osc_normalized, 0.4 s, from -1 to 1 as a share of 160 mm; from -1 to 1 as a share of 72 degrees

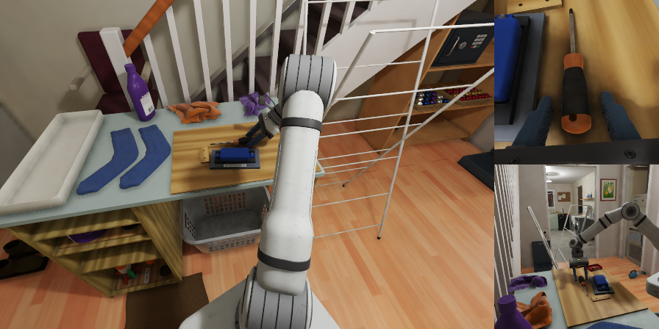R 568 -272 28, 32 63 -71, 89 -45 -1, 51. Camera -7 106 567, 60 -38 -70, -53 -85 0

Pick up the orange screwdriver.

[0.001, 0.001, -0.006, 0.000, 0.000, 0.000, 0.19]
